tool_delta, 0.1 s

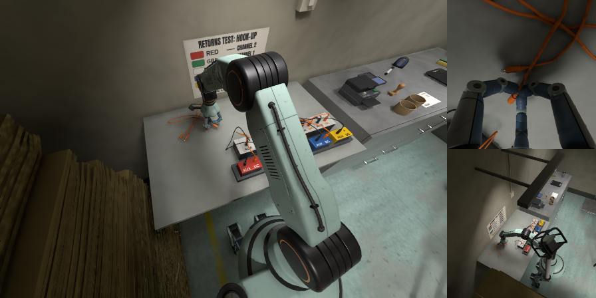R -66 621 555, 0 100 0, 48 0 88, 1, tips 0 -13 131, 1 2 131, -9 5 130. Base. Camera 1503, 0 85 53, 100 0 0

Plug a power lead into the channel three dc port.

R500500485500500500501t500513491i483490483m516491487 B500500500
